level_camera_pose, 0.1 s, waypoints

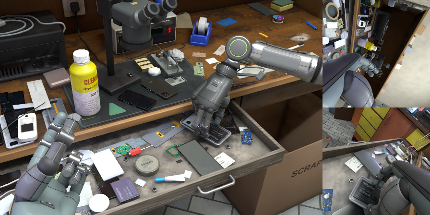R 165 715 854, 0 100 3, -68 2 -73, 54, tips 17 22 147, 28 91 149, 8 95 149, -12 51 67, -26 49 61. L -131 346 413, 40 -61 68, 32 -60 -73, 86, tips 18 -4 148, 28 -108 149, 8 -108 149, -12 -48 78, -25 -47 71. Camera 749, 1 60 80, 100 -2 0
R541679464500600503432502427054t500500500i500500500m500500500r500500500l500500500 L467587353540439568532440427086t500500500i500500500m500500500r500500500l500500500

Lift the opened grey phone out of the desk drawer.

R544674458500600504431503427039t503524495i500490499m499486497l501500502 L467587353539439569533439428086r500500499l501500499
